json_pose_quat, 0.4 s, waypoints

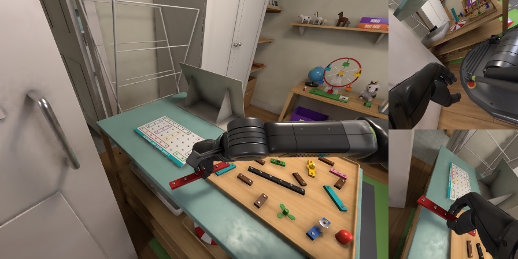R 471 -176 876, 1 0 -100, 98 18 1, 15, tips 15 30 124, 23 60 125, 6 60 125, -10 43 56, -22 42 51. L 24 256 439, 5 -17 -99, -84 53 -13, 31, tips 15 -23 124, 21 -70 126, 4 -70 125, -12 -71 122, -28 -73 109. Base. Head -19 25. Camera 178 -30 1256, 76 -29 -58, -32 -95 6
{"right": {"position": [0.471, -0.176, 0.876], "rotation": [0.002, 0.642, 0.767, 0.004], "gripper": 0.015, "thumb": [0.015, 0.030, 0.124], "index": [0.023, 0.060, 0.125], "middle": [0.006, 0.060, 0.125], "ring": [-0.010, 0.043, 0.056], "little": [-0.022, 0.042, 0.051]}, "left": {"position": [0.024, 0.256, 0.439], "rotation": [0.019, 0.478, -0.874, 0.084], "gripper": 0.031, "thumb": [0.015, -0.023, 0.124], "index": [0.021, -0.070, 0.126], "middle": [0.004, -0.070, 0.125], "ring": [-0.012, -0.071, 0.122], "little": [-0.028, -0.073, 0.109]}, "base": [0.000, 0.000, 0.000], "head": [-0.328, 0.430]}

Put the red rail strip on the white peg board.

{"right": {"position": [0.470, -0.176, 0.877], "rotation": [0.002, 0.643, 0.766, 0.006], "gripper": 0.000, "thumb": [0.017, 0.052, 0.117], "index": [0.021, 0.049, 0.121], "middle": [0.006, 0.049, 0.120], "ring": [-0.010, 0.042, 0.056], "little": [-0.021, 0.042, 0.051]}, "left": {"position": [0.023, 0.255, 0.439]}, "base": [0.098, 0.056, -0.051]}
